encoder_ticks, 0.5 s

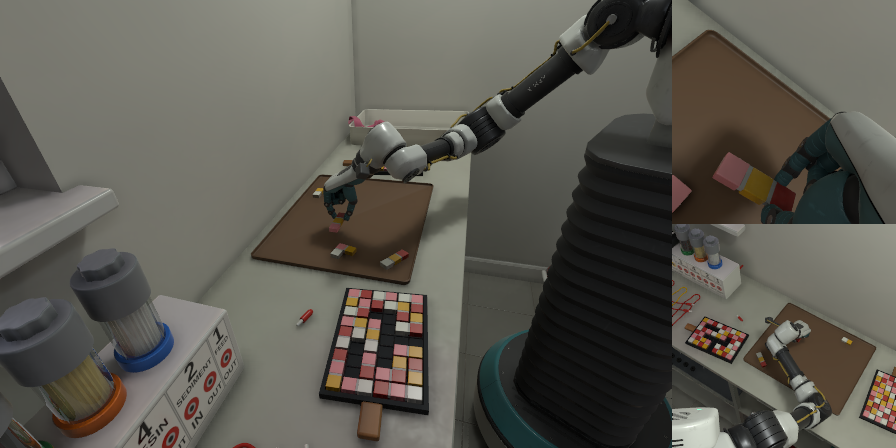R joints 7 42 90 7 -79 66, 433 -569 60, 1 -2 -100, 43 -90 3, 7, tips 15 31 124, 15 62 125, 7 44 64, -10 41 57, -21 41 52. Torso joints 364. Base. Camera 958 9 526, -56 -64 -53, -72 69 -7
2129,2522,3070,2122,1153,2801,7,15,31,124,15,62,125,7,44,64,-10,41,57,-21,41,52,364,0,0,2048

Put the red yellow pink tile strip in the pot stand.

2155,2465,3134,2160,1201,2581,0,16,42,121,17,51,122,7,45,62,-10,43,56,-21,42,51,364,0,0,2048
